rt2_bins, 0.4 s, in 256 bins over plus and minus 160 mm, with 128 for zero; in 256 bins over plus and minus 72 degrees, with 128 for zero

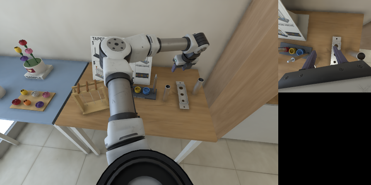R 851 -160 973, 36 12 -92, 31 -95 0, 56. Base. Head 6 50. Camera 247 8 1458, 64 7 -77, 10 -99 0

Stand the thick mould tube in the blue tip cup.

0 123 53 114 126 131 100 124 128 128 128 128 128
